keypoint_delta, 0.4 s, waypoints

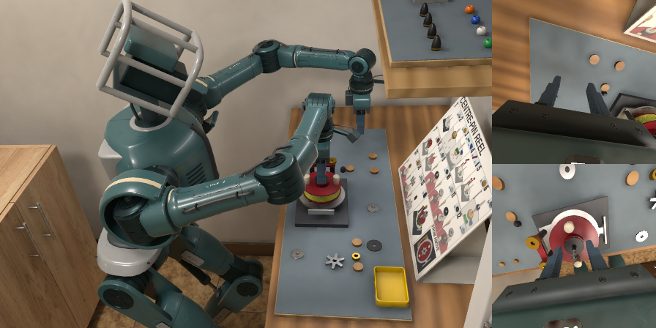R 108 855 1054, 0 100 0, -14 0 -99, 45. L 252 872 1291, -1 100 -1, -13 -1 -99, 50. Base. Camera 976, -7 60 79, 99 11 0

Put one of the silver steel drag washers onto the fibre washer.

R489454478500500500500499500 L500500500 B500500500
